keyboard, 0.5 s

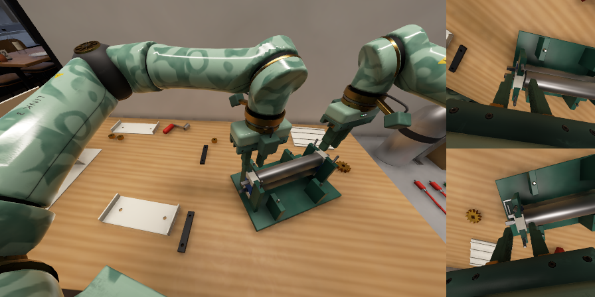R 293 280 299, 0 100 -1, -94 0 -34, 29. L 73 285 235, 0 100 1, 95 0 32, 29. Base. Head 19 45. Camera 445, 0 70 71, 100 0 0

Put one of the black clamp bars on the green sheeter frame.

R> r4 L> a57 f45 w105 k1 e12 z9
